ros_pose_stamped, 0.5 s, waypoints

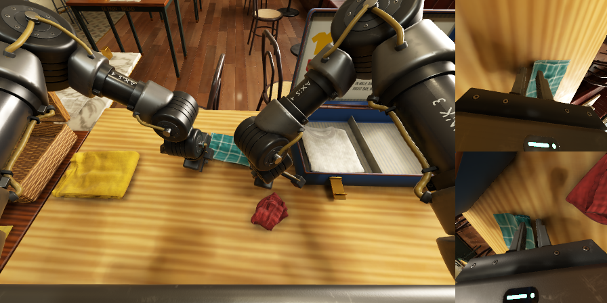R 461 -121 23, 44 -14 -89, -85 26 -46, 21. L 519 75 24, 45 -14 -88, 85 -26 47, 21. Base. Head 0 52. Camera 125 0 558, 61 0 -79, 0 -100 0
right_pose: {position: {x: 0.4614, y: -0.1206, z: 0.0230}, orientation: {x: -0.578, y: 0.780, z: -0.194, w: 0.140}}
right_gripper: {position: 0.0207}
left_pose: {position: {x: 0.5190, y: 0.0748, z: 0.0236}, orientation: {x: 0.780, y: 0.578, z: 0.144, w: 0.194}}
left_gripper: {position: 0.0210}
base: {forward: 0.0000, left: 0.0000, turn_left: 0.000}
head: {pan: 0.001, tilt: 0.909}

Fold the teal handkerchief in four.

right_pose: {position: {x: 0.4387, y: -0.1131, z: 0.0339}, orientation: {x: -0.593, y: 0.798, z: -0.090, w: 0.062}}
right_gripper: {position: 0.0268}
left_pose: {position: {x: 0.4964, y: 0.0817, z: 0.0334}, orientation: {x: 0.798, y: 0.592, z: 0.065, w: 0.090}}
left_gripper: {position: 0.0271}
